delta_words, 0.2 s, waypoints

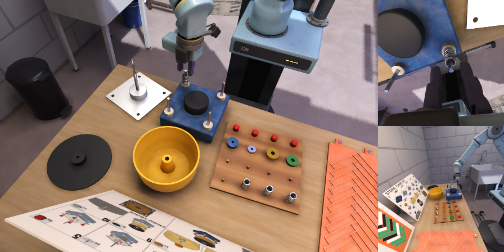R 14 481 533, 1 100 -1, -83 1 56, 25. Base. Camera 605, 2 82 58, 100 -3 0

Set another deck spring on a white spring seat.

R right 11 up 22 near 21 tipaway 0
